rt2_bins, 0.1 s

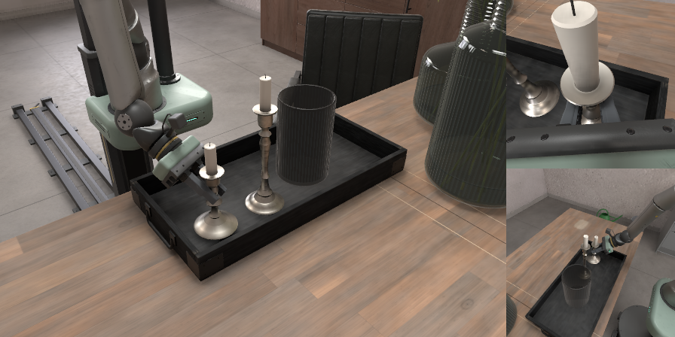R 553 -61 101, 74 36 -57, 44 -90 0, 21. Camera 1159 -415 648, -66 49 -57, 60 80 -1

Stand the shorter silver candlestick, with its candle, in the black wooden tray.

0 128 128 126 128 128 128 114
